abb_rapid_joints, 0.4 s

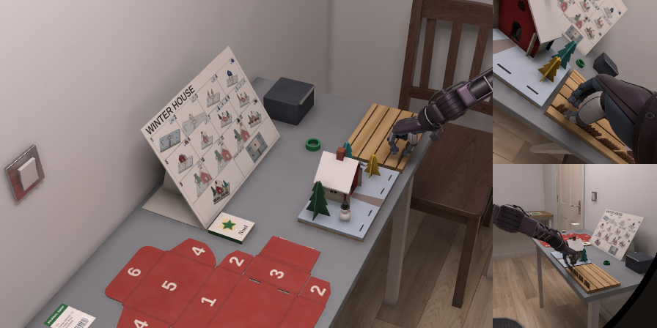R joints 94 74 -121 115 36 -41 71, 479 -303 52, 7 1 -100, 100 0 7, 14, tips 12 26 105, 20 53 105, 5 53 106, -8 34 56, -18 33 50. Torso joints 637. Base. Camera 95 1184 1242, 39 -67 -63, -88 -46 -5
MoveAbsJ [93.8,74.0,-121.3,114.5,35.7,-40.6,70.6], vmax, fine, tool0;
g_MoveTo 14.3;
Set_thumb [12.4,25.9,104.5];
Set_index [19.6,53.0,105.0];
Set_middle [5.5,52.6,105.6];
Set_ring [-8.2,33.7,56.0];
Set_little [-18.2,33.0,50.3];
Set_torso [637.5];
Set_base [0.0,0.0,0.0];

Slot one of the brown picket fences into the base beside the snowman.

MoveAbsJ [90.9,73.0,-121.0,113.2,32.4,-39.4,73.4], vmax, fine, tool0;
Set_thumb [12.2,25.7,104.6];
Set_index [19.7,53.8,105.0];
Set_middle [5.5,51.8,105.2];
Set_ring [-8.2,33.7,56.3];
Set_little [-18.1,33.0,50.3];
Set_base [-0.1,0.0,0.0];
